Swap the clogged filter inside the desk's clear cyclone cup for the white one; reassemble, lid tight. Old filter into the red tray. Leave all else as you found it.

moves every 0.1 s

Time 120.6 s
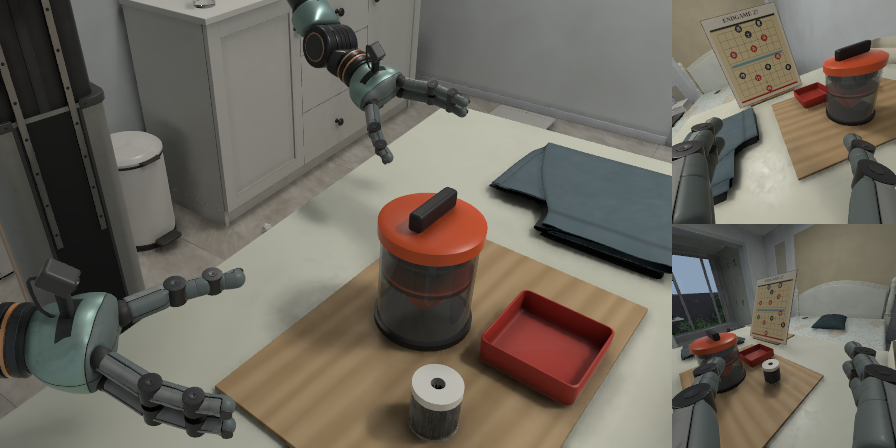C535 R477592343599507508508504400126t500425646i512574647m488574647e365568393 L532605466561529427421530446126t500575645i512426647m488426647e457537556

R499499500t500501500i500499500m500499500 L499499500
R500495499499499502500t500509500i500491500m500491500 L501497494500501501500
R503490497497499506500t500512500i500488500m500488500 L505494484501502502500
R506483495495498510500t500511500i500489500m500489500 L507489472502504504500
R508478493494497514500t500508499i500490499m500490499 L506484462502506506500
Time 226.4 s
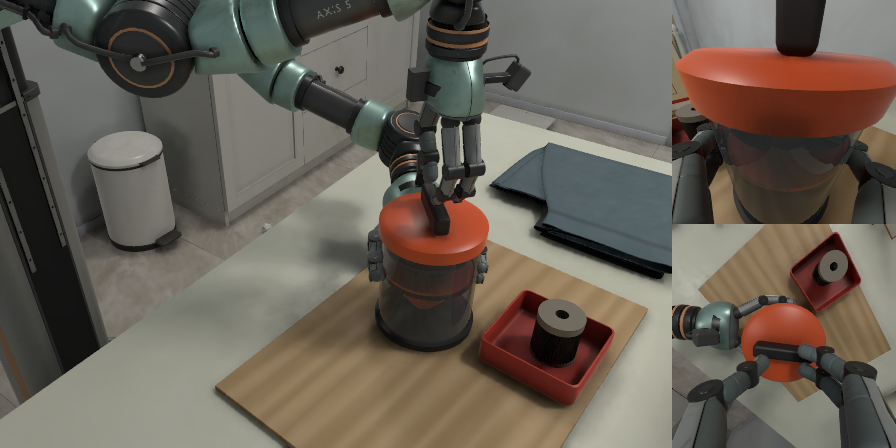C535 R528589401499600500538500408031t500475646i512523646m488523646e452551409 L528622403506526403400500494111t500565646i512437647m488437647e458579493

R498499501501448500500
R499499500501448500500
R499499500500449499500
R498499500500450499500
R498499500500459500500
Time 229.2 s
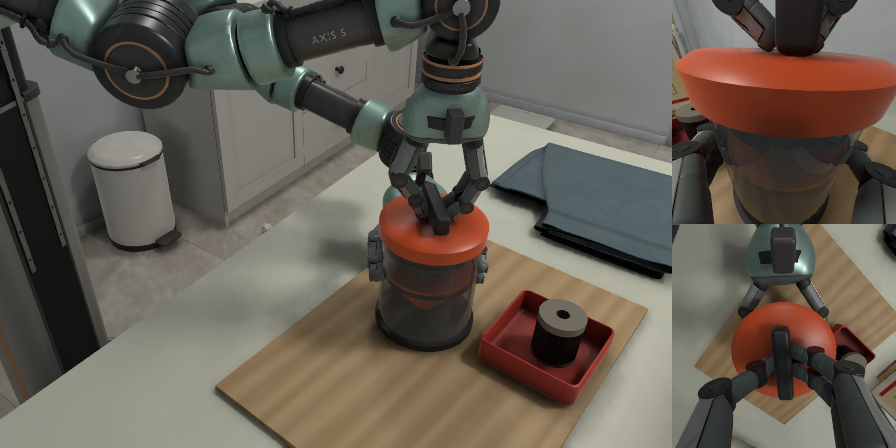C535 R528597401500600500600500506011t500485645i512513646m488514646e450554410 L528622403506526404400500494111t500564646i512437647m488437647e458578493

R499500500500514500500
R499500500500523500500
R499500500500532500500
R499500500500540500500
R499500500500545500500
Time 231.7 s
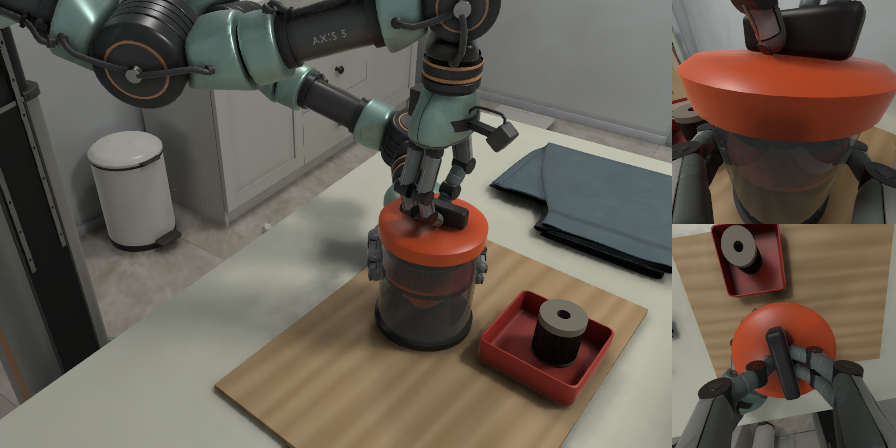C535 R528597401499600500431499428012t500485645i512512646m488516646e451554409 L528622403504526403400500496111t500564646i512436647m488437647e459578493

R500499500500488499500
R499499500500488499500t500522489i500484493m500479491 Lt500475502i500522502m500524502
R499499500500493499500t500508497i500494498m500493498 Lt500492502i500507502m500508502
Rt500499500i500499500m500502500 Lt500501500i500499500m500499500
Rt500498500i500501500m500503500 Lt500502500i500498500m500498500
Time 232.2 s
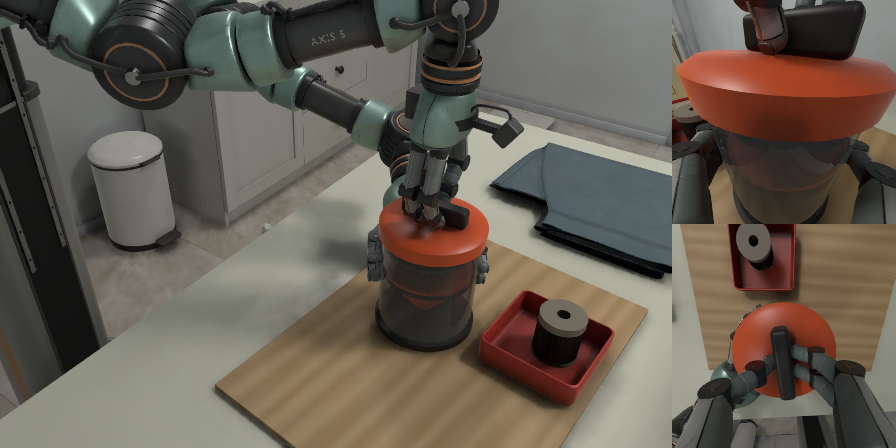C535 R528597401500600500441500419015t500484645i512515646m488517646e450555410 L528622403505526403400500495115t500566646i512435647m488435647e458578493

Rt500497500i500502500m500504500 Lt500503500i500497500m500497500
Rt500496500i500503499m500505500 Lt500503500i500496500m500497500
Rt500491500i500510500m500507500 Lt500508500i500494500m500493500
Rt500490500i500510500 Li500495500
Rt500490500i500507500m500506500
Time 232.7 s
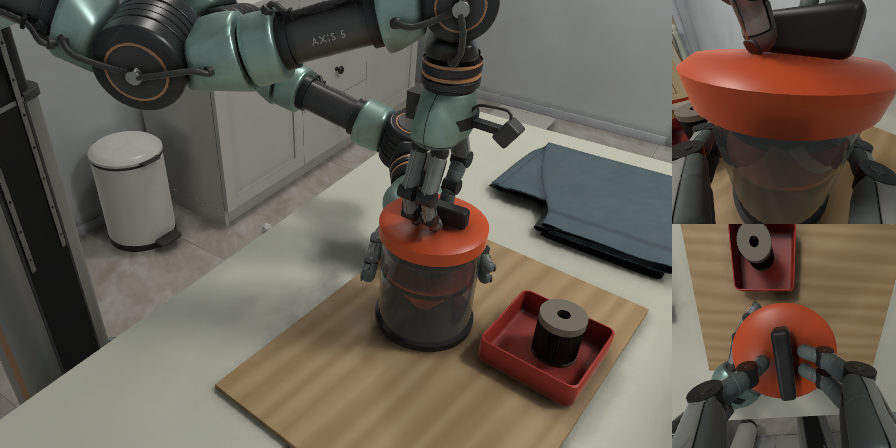C535 R528597401500600500441500419032t500474645i512524646m488524646e450555410 L528622403506526404400500494126t500575646i512427647m488427647e458578493

Rt500494500i500503500 Li500499500m500499500
R499498500t500495500i500505500m500508500 L499498502
R498487499501499497500t500490500i500513500m500517500 L498495510
R496476498502499493500m500513500 L498493521
R489475493502498489500m500507500 L497490531
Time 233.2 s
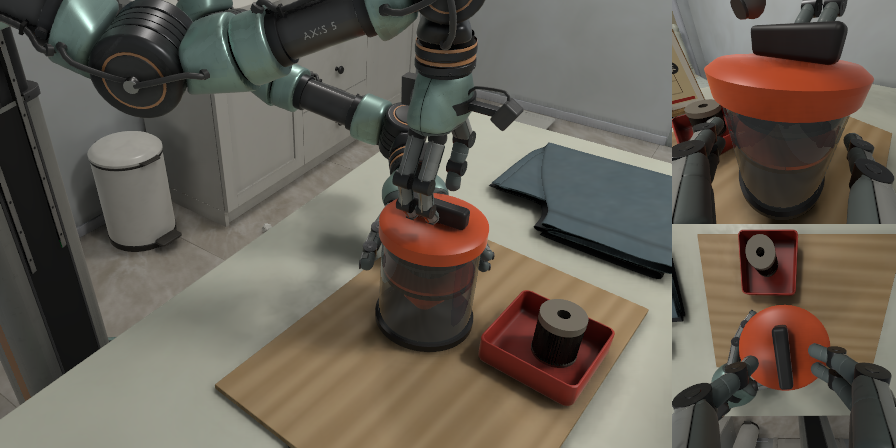C535 R528591400507600502442506419058t500462645i512536646m488539646e449557410 L528620409506526404400500494126t500576646i512427647m488426647e455581495

R483477487501495486500m500501500 L497487538
R479481483500494485500 L497480539
R478482479500494484500 L497473537
R478483478500494483500 L497469534
R480484480499494484500 L498469528
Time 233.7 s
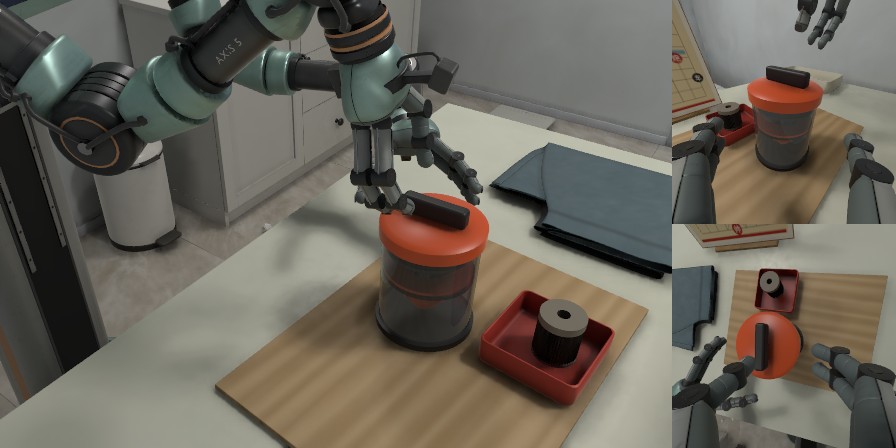C535 R518581390537593505456522413060t500461645i512538646m488539646e437573407 L526607429506526404400500494126t500576646i512427647m488426647e447589509

R484488485499495488500 L498474520
R488491489500496492500 L499481514
R493494494500498496500 L499490508
hold
L499499501
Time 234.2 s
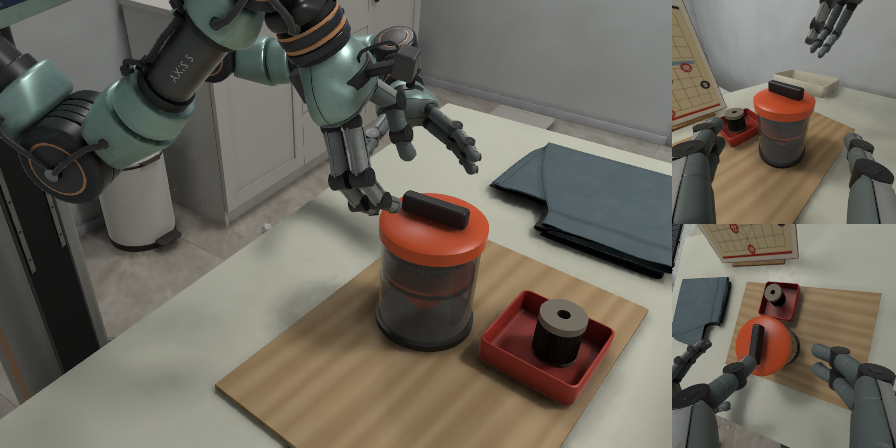C535 R514578386546589506463526411060t500461645i512538646m488539646e430579401 L526601434506526404400500494126t500576646i512427647m488426647e447590514

hold
hold
hold
hold
hold
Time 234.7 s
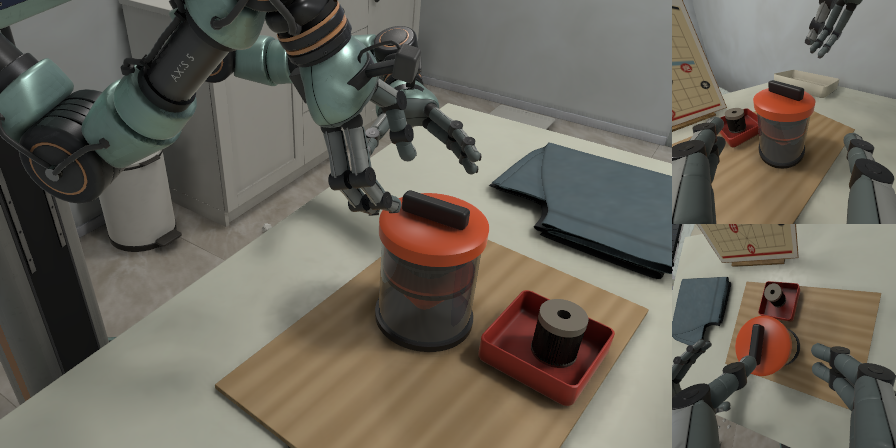C535 R514578386546589506462526411060t500461645i512538646m488539646e430578401 L526601434506526404400500494126t500576646i512427647m488426647e447590514

hold
hold
hold
hold
hold
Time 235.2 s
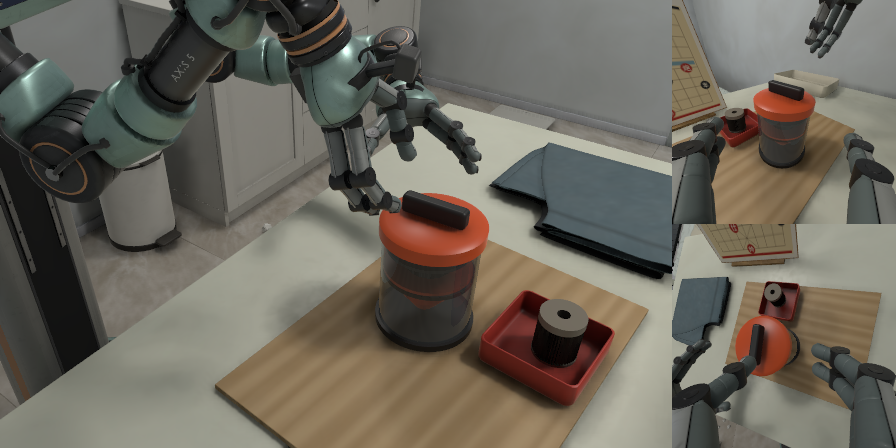C535 R514578386546589506462526411060t500461645i512538646m488539646e430578401 L526601434506526404400500494126t500576646i512427647m488426647e447590514

done
